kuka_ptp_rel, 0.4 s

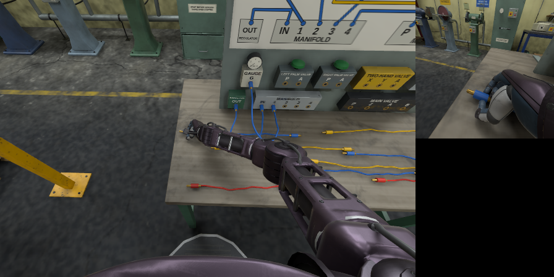R joints 53 7 -91 53 17 -22 104, 583 102 801, 5 57 -82, 100 -6 2, 7, tips 14 24 90, 15 51 92, 6 37 62, -8 34 55, -18 33 51. Torso joints 738. Base. Head 2 56. Camera 122 1 1447, 56 2 -83, 3 -100 0

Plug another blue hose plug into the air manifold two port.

PTP_REL {A1 0.01, A2 0.02, A3 0.00, A4 0.05, A5 -0.02, A6 -0.03, A7 0.03}
GRIP(0.0)
SET_thumb({thumb_x 1.9, thumb_y 13.7, thumb_z -5.6})
SET_index({index_x 3.5, index_y -12.9, index_z -7.2})
SET_middle({middle_x 0.0, middle_y 0.0, middle_z -2.2})
SET_ring({ring_x 0.1, ring_y -0.6, ring_z -1.9})
SET_little({little_x 0.9, little_y 0.0, little_z -1.9})
